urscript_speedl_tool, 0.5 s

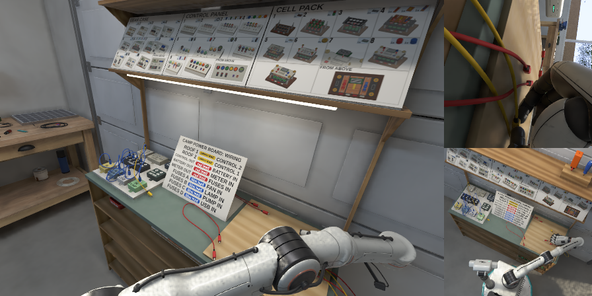R 345 646 558, -25 59 77, -95 0 -31, 0, tips 23 51 154, 26 78 157, 9 62 97, -14 57 86, -30 57 77. Base. Camera 662, 3 40 91, 100 -6 0

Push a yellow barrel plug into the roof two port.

speedl(in_tool([-0.045, 0.008, -0.037, 0.02, 0.03, 0.03]), a=5)
rq_move(255)
set_thumb([0.000, 0.000, 0.000])
set_index([0.000, 0.000, 0.000])
set_middle([0.000, 0.001, -0.011])
set_ring([0.000, 0.003, -0.009])
set_little([-0.002, 0.004, -0.008])
set_base([0.000, 0.000, 0.000])
